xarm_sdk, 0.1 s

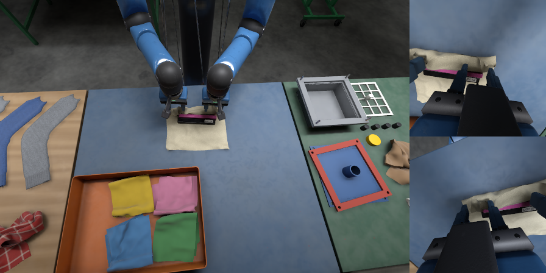R 337 -70 56, -14 0 -99, 1 100 0, 46. L 338 79 56, -14 0 -99, 1 100 0, 46. Base. Camera 738 10 704, -39 5 -92, 0 100 6
right.set_servo_cartesian([337.3, -69.9, 56.4, 179.9, -8.1, 179.4])
right.set_gripper_position(414)
left.set_servo_cartesian([337.8, 78.8, 56.2, 179.8, -7.8, 179.4])
left.set_gripper_position(414)
base.move(0.0, 0.0, 0.0)

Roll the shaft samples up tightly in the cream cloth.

right.set_servo_cartesian([325.1, -69.9, 57.2, 180.1, -7.6, 179.4])
left.set_servo_cartesian([325.2, 77.8, 57.1, 179.8, -7.9, 179.5])
base.move(-0.1, 0.0, 0.0)
